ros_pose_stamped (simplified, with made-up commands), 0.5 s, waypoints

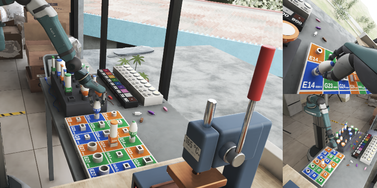R 333 588 113, 1 1 -100, 44 90 1, 16, tips 10 24 125, 19 66 125, 7 45 69. Base. Camera 1547 176 787, -80 43 -42, 43 90 10
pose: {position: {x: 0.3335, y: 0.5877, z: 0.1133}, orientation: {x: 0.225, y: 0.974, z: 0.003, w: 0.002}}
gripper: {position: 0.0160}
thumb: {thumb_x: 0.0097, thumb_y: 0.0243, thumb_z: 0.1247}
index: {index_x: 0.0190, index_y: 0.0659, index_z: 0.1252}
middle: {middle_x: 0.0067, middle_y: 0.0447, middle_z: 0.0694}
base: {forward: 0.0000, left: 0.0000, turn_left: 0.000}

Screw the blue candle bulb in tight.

pose: {position: {x: 0.3326, y: 0.5876, z: 0.1147}, orientation: {x: 0.225, y: 0.974, z: 0.003, w: 0.002}}
gripper: {position: 0.0238}
thumb: {thumb_x: 0.0155, thumb_y: 0.0190, thumb_z: 0.1243}
index: {index_x: 0.0146, index_y: 0.0712, index_z: 0.1249}
middle: {middle_x: 0.0067, middle_y: 0.0446, middle_z: 0.0686}
